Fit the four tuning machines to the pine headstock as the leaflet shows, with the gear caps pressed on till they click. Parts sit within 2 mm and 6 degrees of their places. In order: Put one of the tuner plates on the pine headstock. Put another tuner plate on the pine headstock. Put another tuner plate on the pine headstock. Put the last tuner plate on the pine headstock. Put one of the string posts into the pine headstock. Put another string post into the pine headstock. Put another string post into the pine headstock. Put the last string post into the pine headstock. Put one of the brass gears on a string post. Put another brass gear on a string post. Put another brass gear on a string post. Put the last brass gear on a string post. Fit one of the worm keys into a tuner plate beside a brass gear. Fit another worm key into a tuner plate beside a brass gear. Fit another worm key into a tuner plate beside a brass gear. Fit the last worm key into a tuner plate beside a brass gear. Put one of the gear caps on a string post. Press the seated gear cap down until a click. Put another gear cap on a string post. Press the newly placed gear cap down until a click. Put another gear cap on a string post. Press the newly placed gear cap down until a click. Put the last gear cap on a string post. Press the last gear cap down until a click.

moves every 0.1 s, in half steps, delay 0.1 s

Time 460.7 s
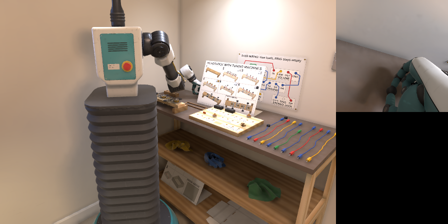C520 R555619671500600500595500530005t518532606i518560608m506545563r490542556l478542551e510580585

R440472499500460500500
R440476499501460502500
R441478496500460500500
R441478490500460500500
R439478484500460500500
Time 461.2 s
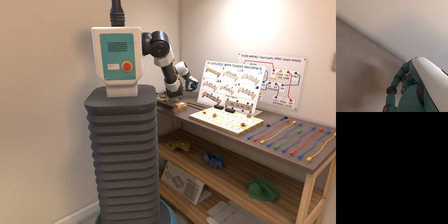C520 R540614671501600500579499562005t517532606i518560608m506545563r490542556l478542551e507586578

R440478479500460500500
R439476474500460500500
R440478466498460501500
R438478460500460503500
R437478453500460503500
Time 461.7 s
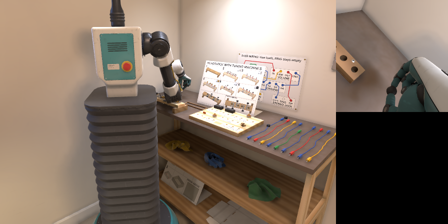C520 R525609665501600500553500585005t517532606i518560608m506545563r490542556l478542551e505592569

R438476447500460500500
R442478446500460500500
R446480448498460501500
R453484453498460501500
R457486458498460501500
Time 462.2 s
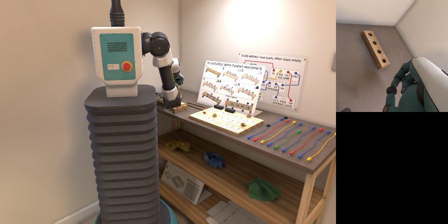C520 R511604652501600500519500598005t517532606i518560608m506545563r490542556l478542551e504596559

R462488461498460501500
R465488462500460500500
R467490465500460500500
R470492468498460501500
R472492468498460501500
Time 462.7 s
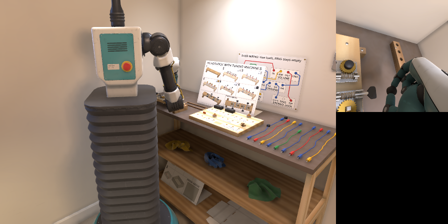C520 R502602643501600500484500599005t517532606i518560608m506545563r490542556l478542551e509596552

R474492470500460503500
R474494470501460502500
R475496471500460500500
R475500471500460500500
R476504473498462501500
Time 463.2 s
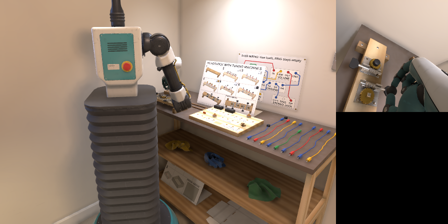C520 R496601635501600501451500587005t517532606i518560608m506545563r490542556l478542551e519594548

R480518478498472501500
R486526486498480501500
R492522493
R496506498
hold
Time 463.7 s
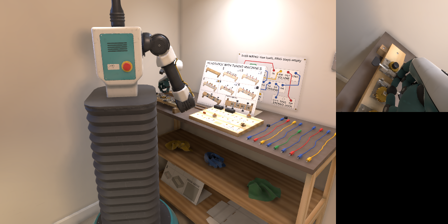C520 R493605631500600500435500576005t517532606i518560608m506545563r490542556l478542551e521594545

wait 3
R497498502
hold
R497498502
hold
hold
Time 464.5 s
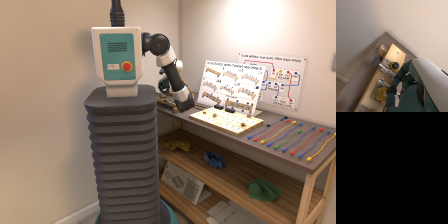C520 R492605631500600500435500576005t517532606i518560608m506545563r490542556l478542551e521594546

hold
R498510501499500506500
R500522500499498511500
R502524499
R499516498
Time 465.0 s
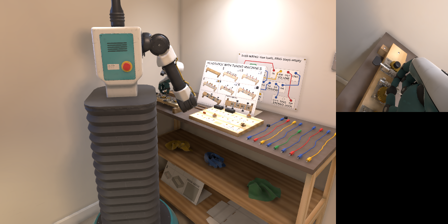C520 R493609631495600499435498576005t517532606i518560608m506545563r490542556l478542551e525592543

R496508501
R496506501
R497506500
R497506500
hold
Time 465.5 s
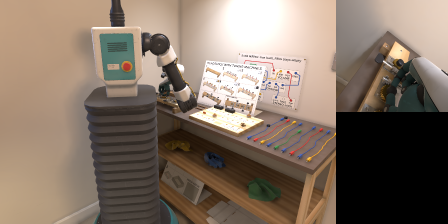C520 R492612632495600499435497576005t517532606i518560608m506545563r490542556l478542551e523593542

R497500500
hold
hold
Rt500502499i500497499
Rt501500500i500499500
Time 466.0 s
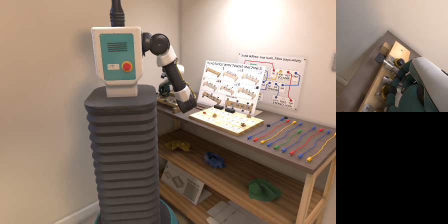C520 R492612632495600499435497576005t517532606i518560608m506545563r490542556l478542551e523593542

Rt500498500i500502500
Rt500495500i500504500
Rt499495501i499505500
Rt499497500i499504500m500500501
Rt500499500r500500501l500500501
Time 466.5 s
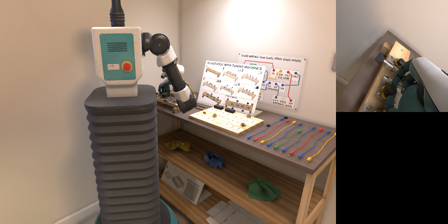C520 R492612632495600499435497576013t517527607i517565608m506545563r490542556l478542551e523593542

Ri500502500
Ri500501500
hold
hold
R500484500
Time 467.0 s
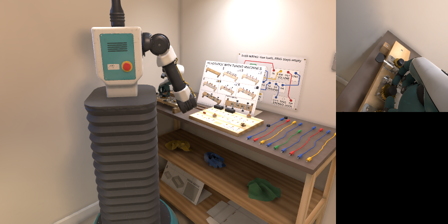C520 R492612632495600499435497576013t517527606i517567608m506545564r490542557l478542552e523593542

R498472501t500505500i500495500m500499511r500498509l501497508
R498474501502500493500
R498488501503500490500i501495500l501498506
R497496500501500492500i500495500
Rt500501500i500495500
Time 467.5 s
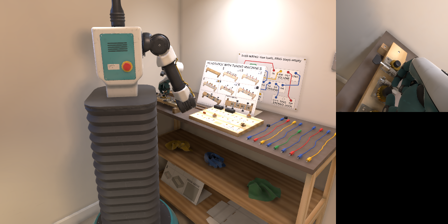C520 R493608632500600500435500576005t517532607i518561608m507543574r490540566l478539560e521594544

R497504500t500502500i500495500
R497512500t501503500i501495500
R497518500t501503500i501495500
R499520498t501500500i500495500
R499526498500500500500i499500500
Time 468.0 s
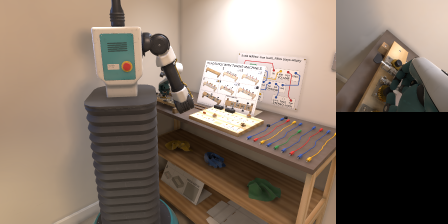C520 R493610632500600501435499576000t517534606i519553607m507544575r490540566l479539560e519594544

R499530498t500502499i500499499m500500498r500500499l500500499
R500532500t500503500i500499500m500500497r500500497l501500497
Rm500500497
Rt501501502m500500497r500500497
R499526498i500499502m500500497r500500497l500500497
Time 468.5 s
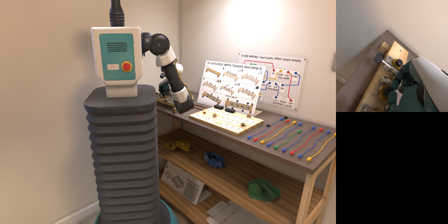C520 R493611632499600502434498576000t517537603i520552604m507544571r490540563l479539557e520594543

Rt501502501i500498502m500500497
R499510498t501501502i500500503l500500499
R502484499496502498500t501496504i499506504m500500502r500500502l501500502
R522468508499508498500t500492504i498513504m500499504r500499503l500500503
R556464522500516500500t500490502i498514502m499500505r500500502l500500503
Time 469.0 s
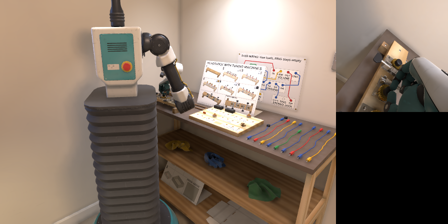C520 R494608633500600501436499577002t518534606i519558607m507543571r490540562l479539557e523593544

R575478528500520500500r500500502l500500503
R573494524500520500500i499504500r500500502
R546502517500514500500m500500501r500500502
R520500510
R501498504502502499500r500501501
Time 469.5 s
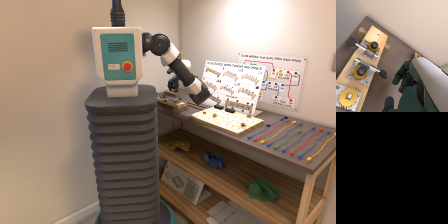C520 R509606638500600500447500585014t518527607i517567608m506543574r490540565l479539559e540582545

hold
hold
hold
B498499499
B493496497
B488493495
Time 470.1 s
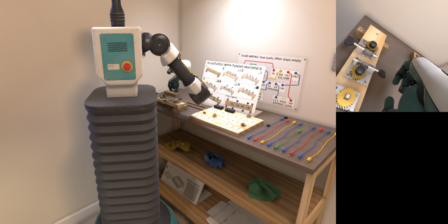C520 R509606638500600501447500585014t518527607i517567608m506543574r490540566l479539560e541582543

B483490493
B478487491
B474484489
B470481487
B466479486
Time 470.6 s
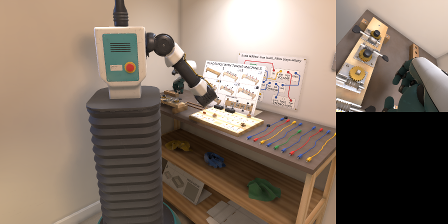C520 R520606625500600501450500587014t518527607i517567608m506543574r490540566l479539560e550582528

B463478485
B459476483
B457475481
B456474481
B454473480
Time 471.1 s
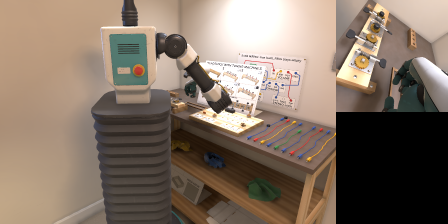C520 R539606601500600501455499589014t518527607i517567608m506543574r490540566l479539560e563582502

B453472480
B454473481
B454473481
B455474481
B456474481
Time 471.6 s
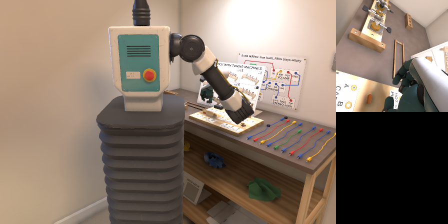C520 R560606571500600501462499592014t518527607i517567608m506543574r490540566l479539560e576582471

B458475482
B461476483
B465479485
B468481487
B472484488
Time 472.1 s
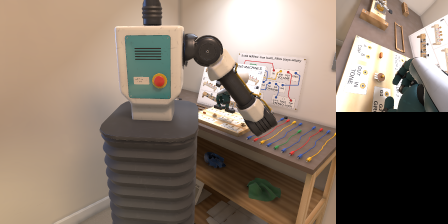C520 R576606544500600501467499594014t518527607i517567608m506543574r490540566l479539560e586582445

B476486490
B480488492
B485491494
B490494496
hold
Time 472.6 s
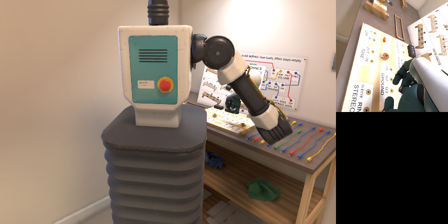C520 R583606530500600501470499595014t518527607i517567608m506543574r490540566l479539560e590582432

hold
hold
hold
hold
hold
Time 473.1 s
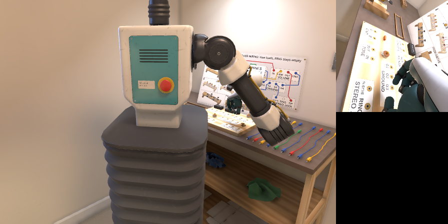C520 R583606530501600501470500595014t518527607i517567608m506543574r490540566l479539560e590582432

hold
hold
hold
R522502506500506500500
R551506506500514500500
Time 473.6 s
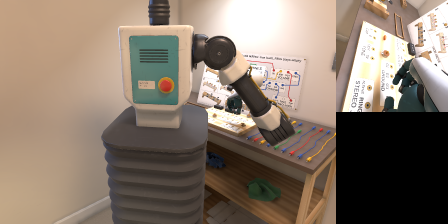C520 R584606530500600501470499596014t518527607i517567608m506543574r490540566l479539560e591581431

R579510509500522500500
R593512511500526500500
R600512513500526500500
R602512514500528500500
R600512513500528500500
